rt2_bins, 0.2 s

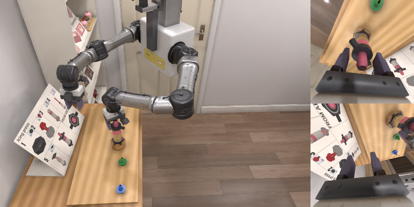R 647 111 296, 7 7 -99, -73 68 0, 42. L 505 230 184, 0 0 -100, 99 -11 0, 63. Base. Camera 852 1001 1031, -47 -60 -65, -80 60 1

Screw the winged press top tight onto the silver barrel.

0 128 128 128 128 128 128 140 128 128 128 128 128 213 84 128 128 128
